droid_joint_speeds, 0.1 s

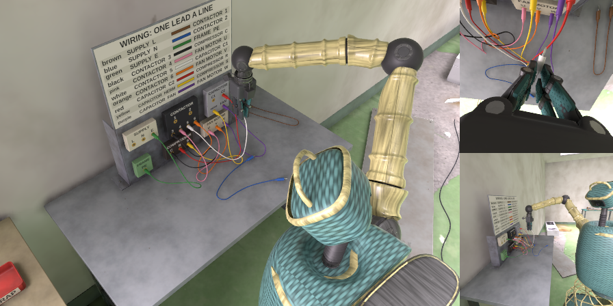R joints 147 40 40 104 -53 -76 44, 705 -256 223, 4 0 -100, -5 -100 0, 10. Torso joints 458. Base. Camera -189 483 1193, 55 -42 -72, -61 -79 0

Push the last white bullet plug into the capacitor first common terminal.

[-0.21, -0.17, 0.11, -0.31, -0.02, -0.07, -0.30, 1.00, -0.003, 0.000, 0.000, 0.00]
